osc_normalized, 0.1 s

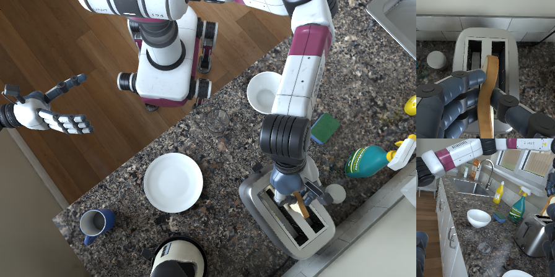R 500 -48 322, -35 93 -7, 87 35 36, 126, tips 0 -75 145, 23 74 147, 0 74 147, -23 74 147. L 673 486 322, 41 35 -84, 65 -76 0, 4, tips 0 11 145, 23 -9 146, 0 -11 147, -23 -8 147. Camera 681 285 1007, -17 -2 -98, -11 99 0

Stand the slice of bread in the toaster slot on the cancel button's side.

[0.000, 0.000, 0.000, 0.000, 0.000, 0.000, -1.00, 0.000, 0.000, 0.000, 0.000, 0.000, 0.000, 0.000, 0.000, 0.000, 0.000, 0.000, 0.000, 0.018, 0.084, -0.002, 0.000, 0.000, 0.000, 0.99, 0.000, 0.000, 0.000, 0.000, 0.000, 0.000, 0.000, 0.000, 0.000, 0.000, 0.000, 0.000]
